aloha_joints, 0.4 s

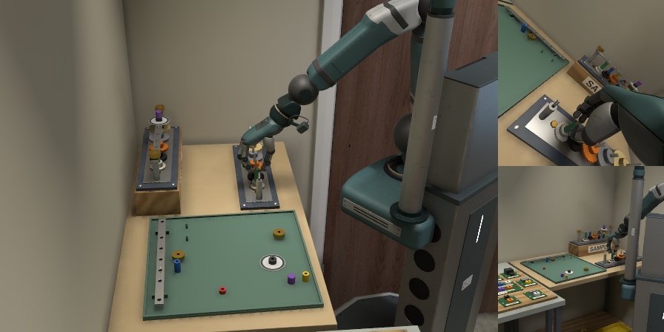R joints -51 -5 137 10 0, 307 327 875, 0 0 -100, 63 77 0, 18, tips 15 30 125, 24 63 126, 7 64 126. Torso joints 470. Base. Camera -689 1231 1641, 65 -57 -49, -66 -75 0
[-0.886, -0.083, 2.396, 0.183, 0.000, 0.19, 0.015, 0.030, 0.125, 0.024, 0.063, 0.126, 0.007, 0.064, 0.126, 0.470, 0.000, 0.000, 0.000]

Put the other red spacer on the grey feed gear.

[-1.004, -0.113, 2.291, 0.317, 0.003, 0.19, 0.016, 0.030, 0.125, 0.024, 0.063, 0.126, 0.007, 0.064, 0.126, 0.470, 0.000, 0.000, 0.000]
